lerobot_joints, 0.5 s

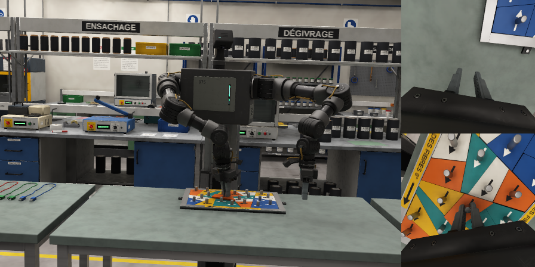R joints 75 -17 -117 83 -58 -2 -137, 325 122 38, -18 11 -98, 54 84 0, 13. L joints 89 63 -120 102 -60 -7 -138, 430 471 94, 0 0 -100, -100 -8 0, 29. Torso joints 894. Base. Camera 2239 487 581, -96 -25 -14, -26 97 4
{"right_j1.pos": 75.0, "right_j2.pos": -17.3, "right_j3.pos": -116.6, "right_j4.pos": 82.6, "right_j5.pos": -57.9, "right_j6.pos": -2.4, "right_j7.pos": -137.2, "right_grip.pos": 11, "left_j1.pos": 89.0, "left_j2.pos": 63.1, "left_j3.pos": -120.1, "left_j4.pos": 102.0, "left_j5.pos": -59.5, "left_j6.pos": -6.5, "left_j7.pos": -138.2, "left_grip.pos": 26, "t1.pos": 894.0, "forward.pos": 0.0, "left.pos": 0.0, "turn_left.pos": 0.0}

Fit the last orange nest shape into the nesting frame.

{"right_j1.pos": 74.2, "right_j2.pos": -17.4, "right_j3.pos": -117.4, "right_j4.pos": 81.5, "right_j5.pos": -57.3, "right_j6.pos": -2.6, "right_j7.pos": -138.0, "right_grip.pos": 0, "left_j1.pos": 89.0, "left_j2.pos": 63.1, "left_j3.pos": -120.1, "left_j4.pos": 102.0, "left_j5.pos": -59.5, "left_j6.pos": -6.5, "left_j7.pos": -138.2, "left_grip.pos": 26, "t1.pos": 894.0, "forward.pos": 0.0, "left.pos": 0.0, "turn_left.pos": 0.0}
